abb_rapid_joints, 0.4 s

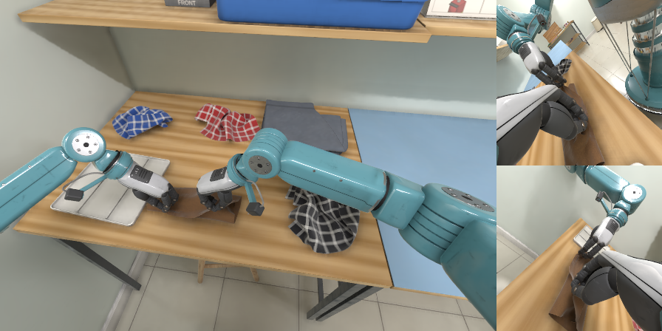R joints 71 6 -79 87 67 -59 -9, 427 126 851, 0 0 -100, 9 100 0, 0, tips 15 46 121, 21 54 124, 4 56 124. L joints 29 54 -25 104 89 -78 -61, 420 274 826, 1 0 -100, -8 100 0, 0, tips 14 -45 122, 21 -54 125, 4 -54 124. Torso joints 271. Base. Head 9 49. Camera 159 12 1323, 65 10 -75, 15 -99 0
T_ROB_R: MoveAbsJ [71.0,6.0,-78.9,87.2,67.0,-59.3,-8.7], vmax, fine, tool0;
T_ROB_R: g_MoveTo 0.0;
T_ROB_R: Set_thumb [15.0,46.1,121.5];
T_ROB_R: Set_index [21.1,53.8,123.8];
T_ROB_R: Set_middle [4.1,55.7,124.1];
T_ROB_L: MoveAbsJ [29.2,54.1,-25.2,103.5,89.0,-77.9,-61.3], vmax, fine, tool0;
T_ROB_L: g_MoveTo 0.0;
T_ROB_L: Set_thumb [14.2,-44.7,121.9];
T_ROB_L: Set_index [21.5,-54.3,124.5];
T_ROB_L: Set_middle [3.9,-53.8,123.9];
Set_torso [271.5];
Set_base [0.0,0.0,0.0];
Set_head [8.7,48.8];

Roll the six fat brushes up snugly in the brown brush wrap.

T_ROB_R: MoveAbsJ [72.8,5.2,-77.4,85.0,68.0,-60.2,-8.9], vmax, fine, tool0;
T_ROB_R: Set_thumb [17.2,57.9,116.4];
T_ROB_R: Set_index [20.3,44.9,119.9];
T_ROB_R: Set_middle [4.1,51.1,121.8];
T_ROB_L: MoveAbsJ [32.9,54.6,-24.3,102.5,90.5,-80.6,-59.3], vmax, fine, tool0;
T_ROB_L: Set_thumb [17.2,-58.2,116.3];
T_ROB_L: Set_index [20.3,-43.8,120.1];
T_ROB_L: Set_middle [4.8,-48.7,122.0];
Set_base [0.1,0.2,0.0];
